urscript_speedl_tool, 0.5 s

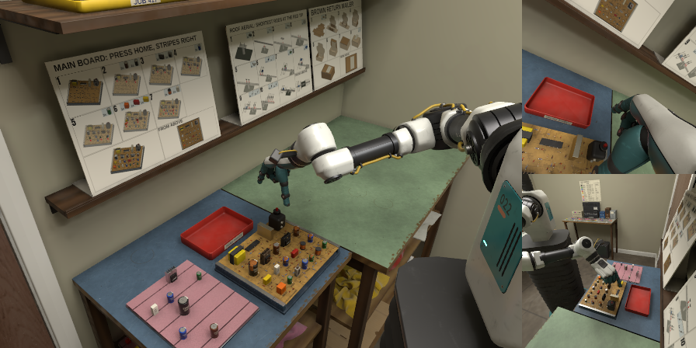R 35 573 866, -11 99 0, -59 -7 81, 72, tips 15 -12 123, 15 106 124, 6 44 74, -10 40 66, -21 39 60. Base. Camera 735, 0 52 86, 100 -1 0

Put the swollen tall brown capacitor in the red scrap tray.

speedl(in_tool([-0.107, -0.053, 0.115, 0.08, -0.13, 0.39]), a=5)
rq_move(65)
set_thumb([0.000, 0.000, 0.000])
set_index([0.000, 0.000, 0.000])
set_middle([0.000, 0.000, 0.000])
set_ring([0.000, 0.000, 0.000])
set_little([0.000, 0.000, 0.000])
set_base([0.000, 0.000, 0.000])
